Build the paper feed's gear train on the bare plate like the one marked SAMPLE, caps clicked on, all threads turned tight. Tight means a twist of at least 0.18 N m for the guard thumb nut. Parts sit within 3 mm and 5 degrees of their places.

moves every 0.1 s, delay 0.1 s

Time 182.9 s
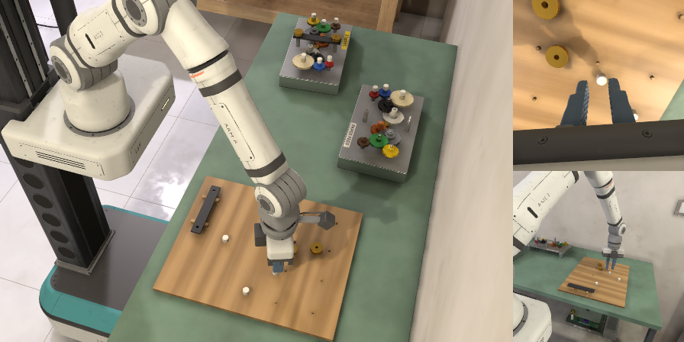C550 R511754400500600501505501400022e463629444

hold
hold
R500505501
R500511501
R499514501
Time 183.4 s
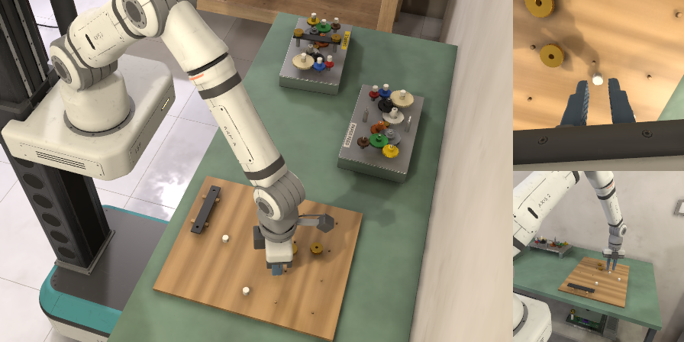C550 R511755400500600500505500400022e463629444

R499513500
R500508500
R500504500
hold
hold
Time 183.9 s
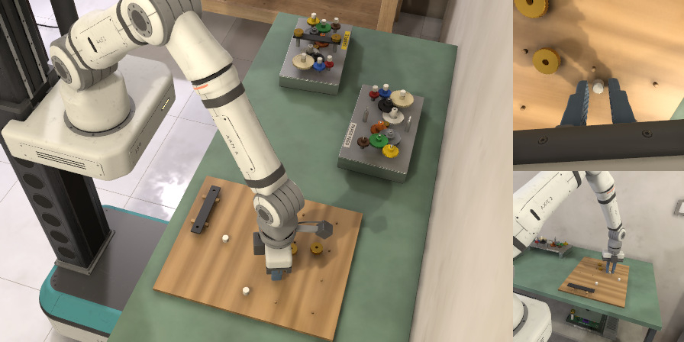C550 R511759400500600500505500400022e465632442

R500500500500501500478
hold
hold
hold
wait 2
R500487500
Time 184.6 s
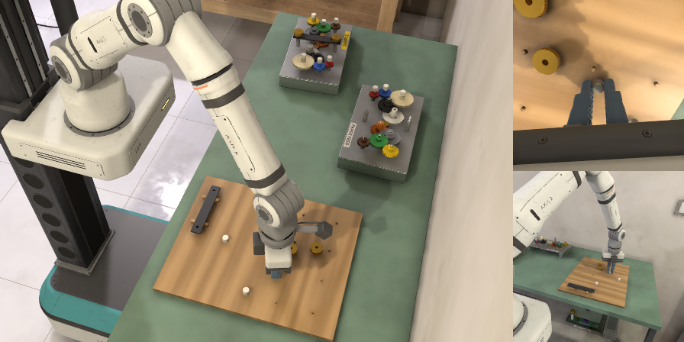C550 R510760400500600500504500400012e465632442

R502475502
R511466512
R521467524
R531476534
R537486540
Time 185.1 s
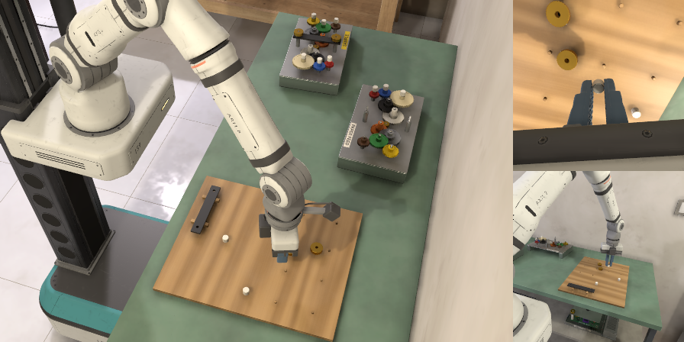C550 R515748404500600500504500400012e463626448

R539492542
R540492543
R539492543
R539492543
R539492543
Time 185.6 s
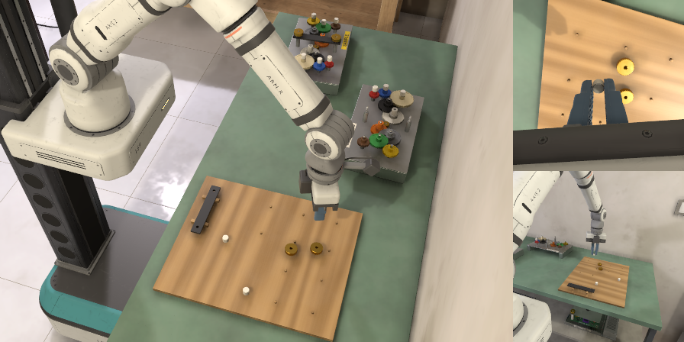C550 R535742425500600500504500400012e471626460

R539492543
R539492543
R539492542
R539491542
R539493543
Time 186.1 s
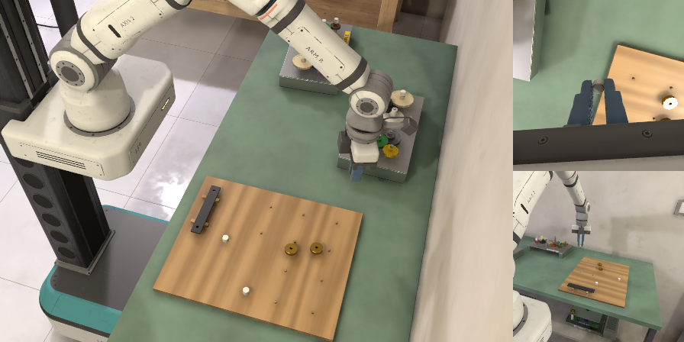C550 R555738447500600500504500400012e481630471

R539496543
R538500542
R533503536
R526504528
R514504516
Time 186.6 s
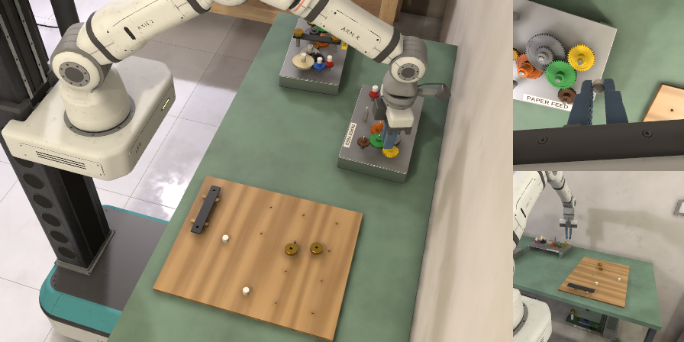C550 R575737468500600500504500400012e491640481

R505504505
hold
hold
R500499500500499500500
hold
